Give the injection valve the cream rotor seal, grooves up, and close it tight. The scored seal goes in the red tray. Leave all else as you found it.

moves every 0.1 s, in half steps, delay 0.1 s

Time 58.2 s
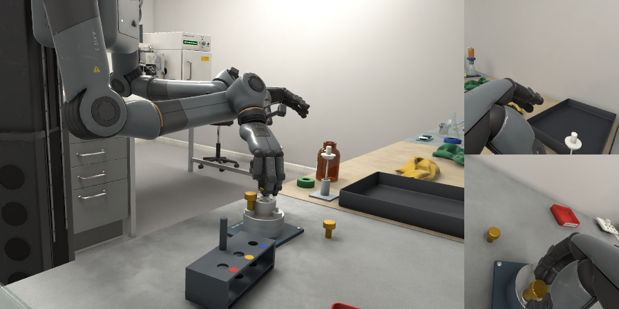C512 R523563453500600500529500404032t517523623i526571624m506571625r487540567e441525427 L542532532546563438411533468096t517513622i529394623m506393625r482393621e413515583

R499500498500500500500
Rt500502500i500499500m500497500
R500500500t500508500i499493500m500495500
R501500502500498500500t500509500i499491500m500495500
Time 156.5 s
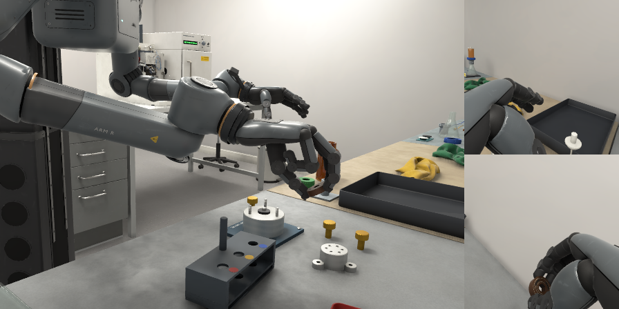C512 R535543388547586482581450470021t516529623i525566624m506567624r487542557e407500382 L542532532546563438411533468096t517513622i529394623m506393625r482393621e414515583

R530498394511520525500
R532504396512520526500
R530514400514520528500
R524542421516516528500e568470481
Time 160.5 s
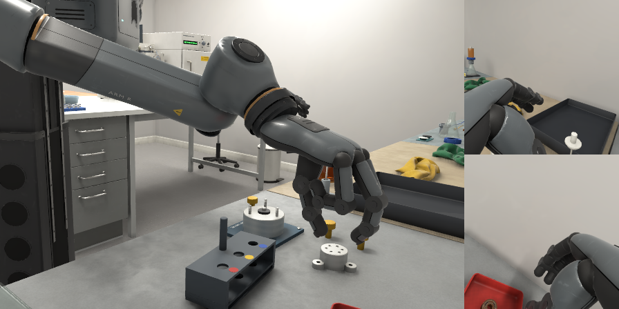C512 R532543354520596483574474438033t517522623i526572624m506572625r487541566e415485370 L542532532546563438411533468096t517513622i529394623m506393625r482393621e414515583

R394504512485514486500e398512544
R396506511491516492500e406502544
R396504511497516497500e415488542
R394504509507516505500e422472535
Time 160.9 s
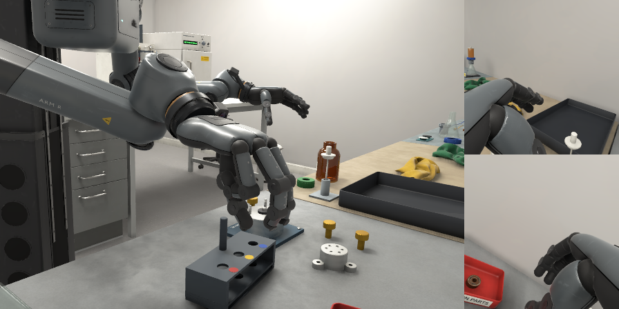C512 R509543356527592471563460434033t517522623i526572624m506572625r487541566e393486378 L542532532546563438411533468096t517513622i529394623m506393625r482393621e414515583

R396504508512518511500e431460528
R399502508517518514500e438452527
R402506508519518516500e439464539
R410528506522516516500e444500561
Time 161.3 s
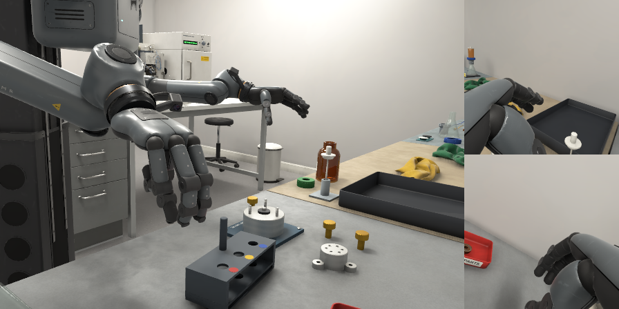C512 R486543359518595476556470423033t517522623i526572624m506572625r487541566e377478385 L542532532546563438411533468096t517513622i529394623m506393625r482393621e414515583

R425552504523514514500e456532572
R453572504519508513500e485546553
R480586501516504513500
R496584498513502509500
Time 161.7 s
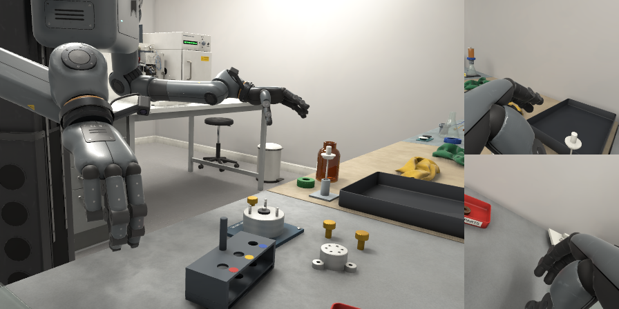C512 R469553360506599489551488415033t517522623i526572624m506572625r487541566e368482398 L542532533546563438411533468096t517513622i529394623m506393625r482393621e414515583

R500572497511500506500
R500554497508500503500
R500538500504500502500
R498522501501500502500
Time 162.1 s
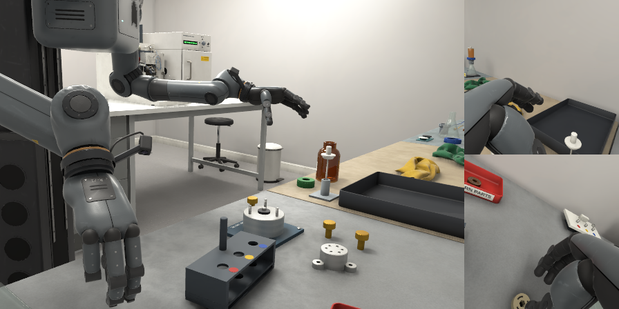C512 R469569360501600498551498414033t517522623i526572624m506572625r487541566e373488398 L542532532546563438411533468096t517513622i529394623m506393625r482393621e414515583

hold
hold
hold
R499506498500520500500t500497500i500503500m500504499e509518508
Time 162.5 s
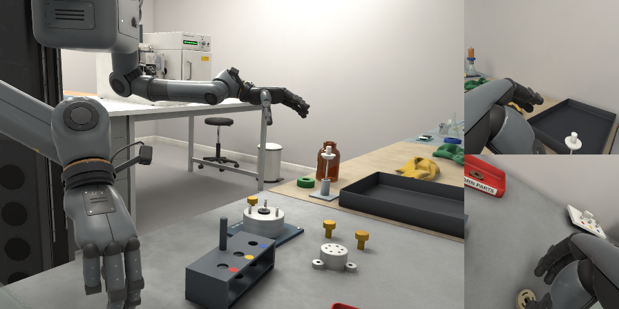C512 R469572360500600499551499414033t517522623i526572624m506572625r487541566e374490398 L542532532546563438411533468096t517513622i529394623m506393625r482393621e414515583

R497514497500542500500
R497518497500552500500m500503500
R496522495500554500500
R497528497500542500500e532544522
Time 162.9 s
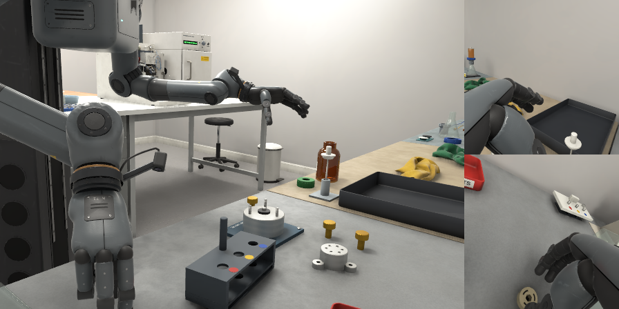C512 R468575360500600499527499404039t517519623i526574624m506575624r487541566e377498403 L542532532546563438411533468096t517513622i529394623m506393625r482393621e414515583

R499534498500526500500
R499532498
R500524500
R500512500500500500500
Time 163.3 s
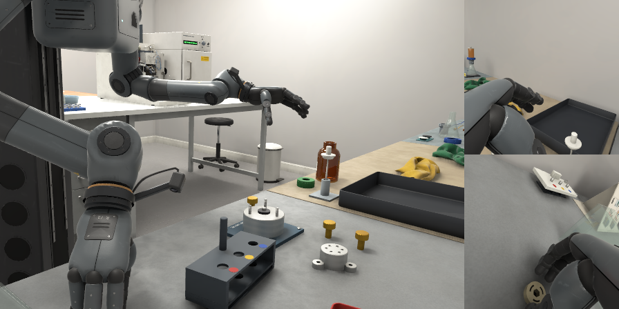C512 R467581359500600500505500400039t517519623i526575624m506575625r487541566e383505406 L542532532546563438411533468096t517513622i529394623m506393625r482393621e413515583

hold
hold
hold
Rt500502500i500498500m500497500
Rt500505500i500496500m500495500
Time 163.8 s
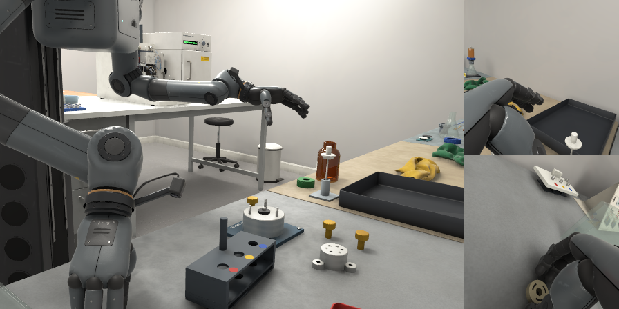C512 R468582359501600499505499400039t517519623i526574624m506575624r487541566e383505407 L542532532546563438411533468096t517513622i529394623m506393625r482393621e413515583

hold
Ri500496500m500495500
Rt500504500i500496500m500495500
Rt500504500i500496500m500495500
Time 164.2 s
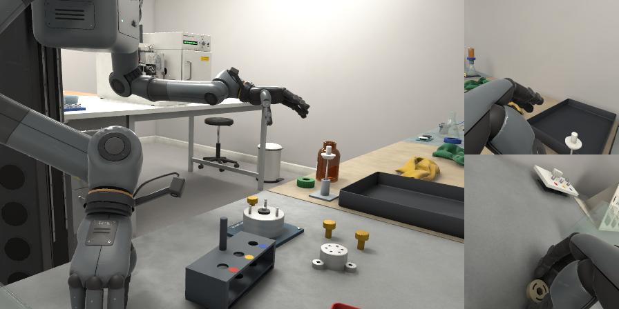C512 R468582359501600500505500400033t517521623i526571624m506570624r487541566e383505407 L542532533546563438411533468096t517513622i529394623m506393625r482393621e413515583

Ri500496500m500495500
Rt500505500i500496500m500495500
Rt500501500i500496500m500501500
Ri500496500m500501500
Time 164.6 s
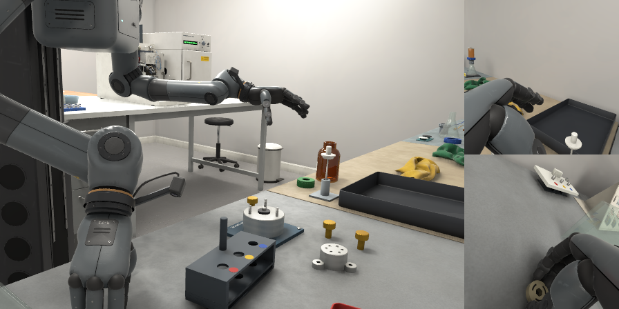C512 R468582359501600500505500400027t516522624i525566624m506565625r487541566e383505407 L542532533546563438411533468096t517513622i529394623m506393625r482393621e413515583

Ri500496500
Rt501505499i500500499m500497499
Rt501508499i500499499m500496499r500500497
hold
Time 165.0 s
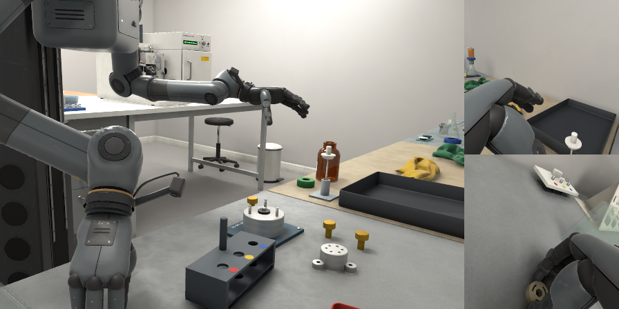C512 R468582359501600500505500400027t516521624i525563625m506566625r487541566e383505407 L542532532546563438411533468096t517513622i529394623m506393625r482393621e413515583

Rr500500497
Rr500500497
Rr500500497
R499500498
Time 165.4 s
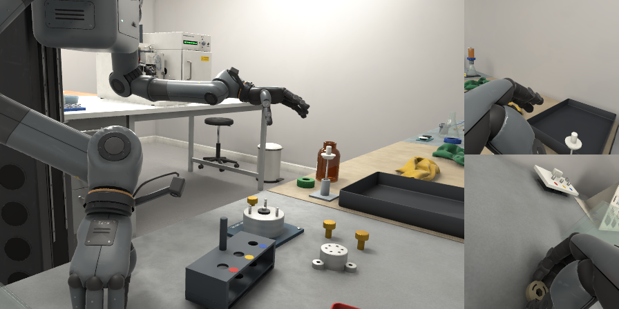C512 R468582359501600500505500400025t517522624i525564624m506565625r487541562e383505407 L542532533546563438411533468096t517513622i529394623m506393625r482393621e414515583

R499496498
R500490500t500506499r500501499
R500484500
R500478500
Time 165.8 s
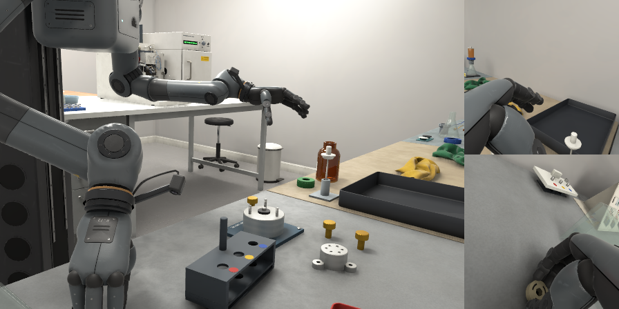C512 R467581359500600500505500400025t517523624i525564624m506565625r487541560e383505407 L542532532546563438411533468096t517513622i529394623m506393625r482393621e414515583

R500474500
R500472500
R500472500
R500474500
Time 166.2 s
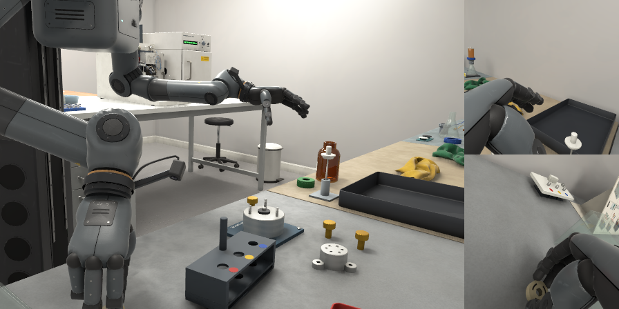C512 R467575359500600499505499400025t517523624i525564624m506565625r487542560e381504407 L542532532546563438411533468096t517513622i529394623m506393625r482393621e414515583

R500478500
R500488500
hold
hold
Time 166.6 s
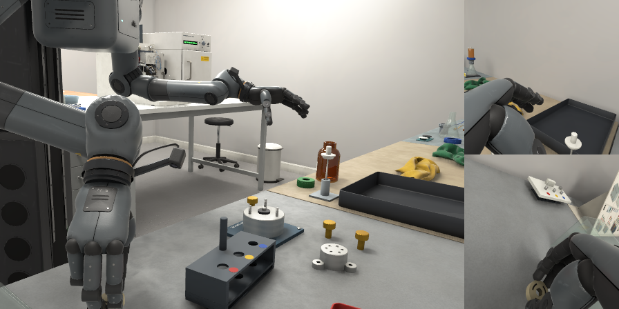C512 R467572359500600500505499400025t517523624i525564624m506565625r487542560e380503406 L542532532546563438411533468096t517513622i529394623m506393625r482393621e414515583

R500470500e495490491
R500438500e488482486
R500416500e487480488
R503404503500498500500e490480488
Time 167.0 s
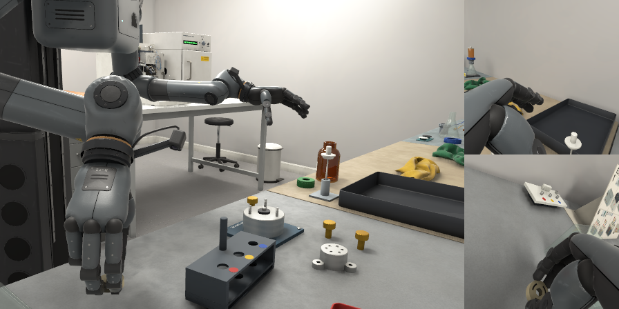C512 R467563359501600499505499400025t517523624i525564624m506565625r487542560e379501405 L542532532546563438411533468096t517513622i529394623m506393625r482393621e414515583

R513406521501488502500e491480487
R527420543501478502500e496482483
R539452564500466500500e500484479
R550480579500458500500e506490476
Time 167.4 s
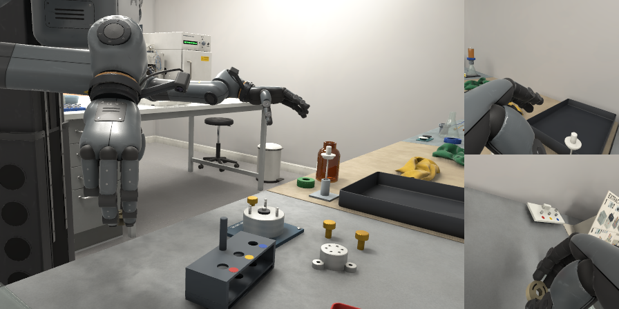C512 R472544366500600500517500401025t517523624i525564624m506565625r487542560e377496402 L542532532546563438411533468096t517513622i529394623m506393625r482393621e413515583

R555494588500454500500e516496473
R556500589500452500500e523498472
R555502588500452500500e529502470
R555500588502452499500e536506469
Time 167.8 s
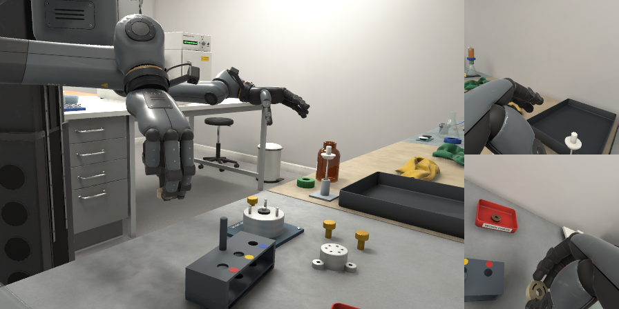C512 R483543385500600499550499413025t517523624i525564624m506565625r487542560e380495396 L542532532546563438411533468096t517513622i529394623m506393625r482393621e413515583

R555500588503454500500e543510468
R555500588503454500500e550512470
R555500588502452499500e556512470
R555500588502452499500e563516472
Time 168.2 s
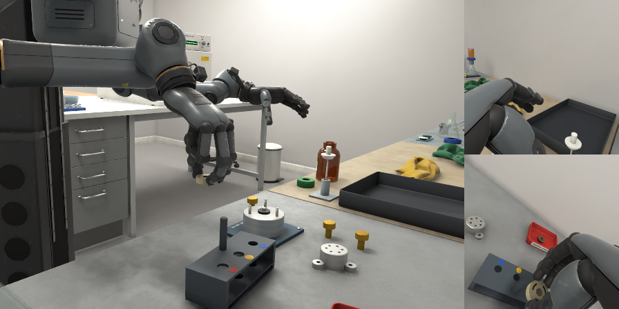C512 R495543404500600499577499436025t517523624i525564624m506565625r487542560e390497389 L542532532546563438411533468096t517513622i529394623m506393625r482393621e413515583

R555502588502452499500e570518477
R556500586502452499500e575518483
R556500586503454500500e579518487
R556502586503454500500
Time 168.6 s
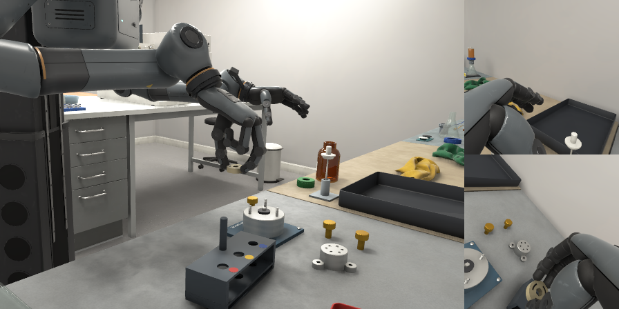C512 R507543423501600499595499468025t517523624i525564624m506565625r487542560e405501384 L542532532546563438411533468096t517513622i529394623m506393625r482393621e413515583

R555508588500452500500
R552518582502456499500
R541544563503466500500
R525568542503478500500
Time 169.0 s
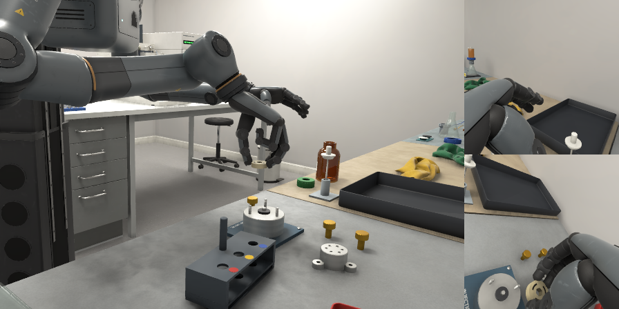C512 R519546441501600499600499501025t517523624i525564624m506565625r487542560e423505384 L542532532546563438411533468096t517513622i529394623m506393625r482393621e413515583

R511574519502490499500
R504570505t499506499m500496499
R500558500
R500542500
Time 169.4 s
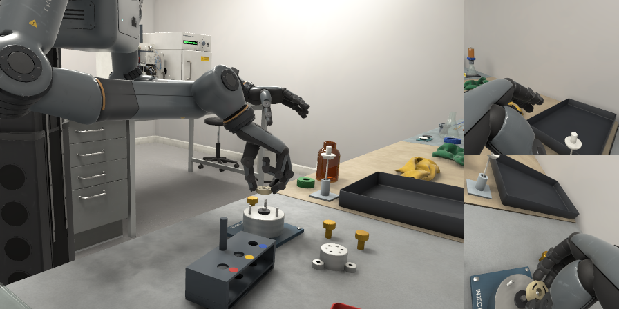C512 R521561445500600499600500508025t516523624i525564624m506565625r487542560e426509387 L542532532546563438411533468096t517513622i529394623m506393625r482393621e413515583

R500522500t500505499i500499500
Rt500504499
Rr500500501
R500500500
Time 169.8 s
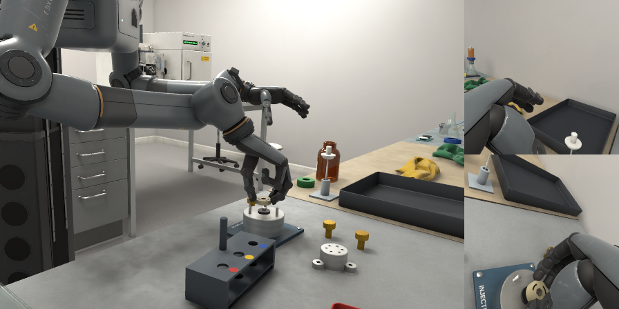C512 R521565445501600500600499507025t516523623i525564624m506565625r487542560e425510389 L542532532546563438411533468096t517513622i529394623m506393625r482393621e413515583

Rm500497499
R504508502
R505512503499504498500
R504512502
R501510502e506500500
